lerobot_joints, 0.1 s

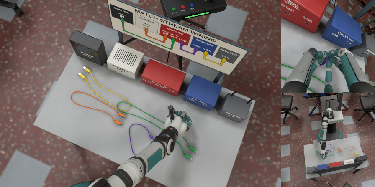R joints 21 41 102 139 14 -40, 750 -221 68, 74 -12 -66, -35 -91 -23, 10, tips 0 -12 143, 14 -5 144, 7 9 142, -7 14 144, -14 -7 144. Torso joints 664. Base. Camera 388 -180 1403, 27 13 -95, 43 -91 0
{"j1.pos": 21.0, "j2.pos": 40.9, "j3.pos": 101.7, "j4.pos": 139.5, "j5.pos": 14.1, "j6.pos": -40.3, "grip.pos": 6, "thumb_x.pos": 0.0, "thumb_y.pos": -12.0, "thumb_z.pos": 143.1, "index_x.pos": 13.7, "index_y.pos": -4.7, "index_z.pos": 144.1, "middle_x.pos": 6.8, "middle_y.pos": 8.8, "middle_z.pos": 142.2, "ring_x.pos": -6.9, "ring_y.pos": 13.6, "ring_z.pos": 144.2, "little_x.pos": -14.3, "little_y.pos": -7.1, "little_z.pos": 143.7, "t1.pos": 664.0, "forward.pos": 0.0, "left.pos": 0.0, "turn_left.pos": 0.0}

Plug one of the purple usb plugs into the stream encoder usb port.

{"j1.pos": 21.5, "j2.pos": 40.5, "j3.pos": 102.1, "j4.pos": 137.6, "j5.pos": 15.7, "j6.pos": -37.0, "grip.pos": 0, "thumb_x.pos": 0.0, "thumb_y.pos": -9.1, "thumb_z.pos": 141.7, "index_x.pos": 6.2, "index_y.pos": -2.2, "index_z.pos": 139.1, "middle_x.pos": 4.4, "middle_y.pos": 5.9, "middle_z.pos": 140.0, "ring_x.pos": -4.0, "ring_y.pos": 5.2, "ring_z.pos": 139.3, "little_x.pos": -7.8, "little_y.pos": -2.6, "little_z.pos": 139.7, "t1.pos": 664.1, "forward.pos": 0.0, "left.pos": 0.2, "turn_left.pos": 0.0}
